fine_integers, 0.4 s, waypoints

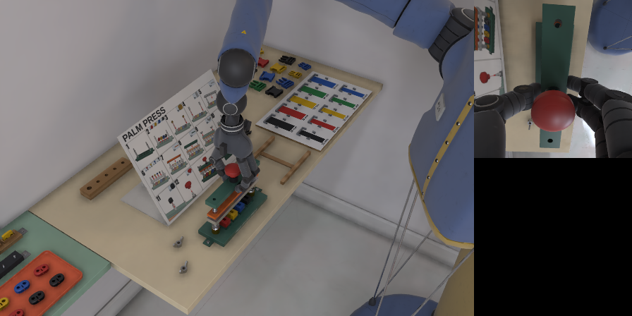R 652 -77 146, -1 1 -100, -84 54 2, 30, tips 0 -26 176, 15 26 178, -15 26 178. Camera 604 997 1156, 3 -76 -65, -100 -3 0
65150,-7708,14556,15011,-27481,-195,2967,0,-2617,17584,1517,2594,17792,-1517,2606,17770

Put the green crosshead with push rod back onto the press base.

65111,-7693,14120,15020,-27493,-210,1482,0,-111,16513,1517,399,16997,-1517,533,17010
